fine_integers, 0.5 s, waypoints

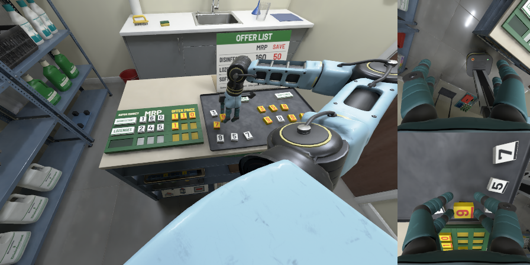R 344 -420 74, 0 0 -100, -84 54 0, 35, tips 19 -26 131, 19 25 131, -19 27 131, -19 -27 131. L 472 272 277, 0 0 -100, 0 -100 0, 112, tips 19 66 131, 19 -66 131, -19 -66 131, -19 66 131. Base. Head -40 54. Camera 109 -48 528, 45 -37 -81, -64 -77 0
34395,-42022,7406,14985,-27573,18,3504,1857,-2591,13114,1857,2532,13085,-1857,2669,13144,-1857,-2699,13144,47249,27175,27708,-31409,-5,34,11170,1856,6610,13104,1857,-6608,13104,-1857,-6608,13104,-1857,6614,13101,0,0,0,-6979,9481

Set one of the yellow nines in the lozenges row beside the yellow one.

41790,-31161,7251,15011,-27610,-20,3539,1857,-2604,13077,1857,2571,13092,-1857,2324,13047,-1857,-2346,13086,47220,27189,27717,-31422,-6,22,11170,1856,6611,13104,1857,-6608,13104,-1857,-6608,13104,-1857,6614,13101,-8,-9,-2,-6972,9481
